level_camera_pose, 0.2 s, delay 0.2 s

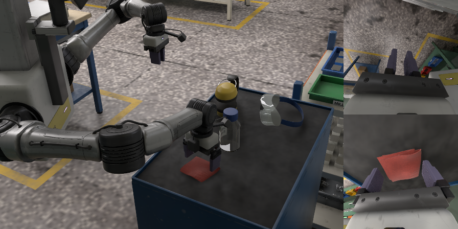R 51 825 1015, 0 100 0, 71 0 -70, 94. L -88 658 1407, 0 100 0, -48 0 -88, 20. Base. Camera 863, -3 54 84, 100 5 0
R513706504500600500571500430094 L478664602500600500452500412020 B500500500

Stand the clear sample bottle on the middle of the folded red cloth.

R512697503500600500571500430071 L478664602500600500452501412020
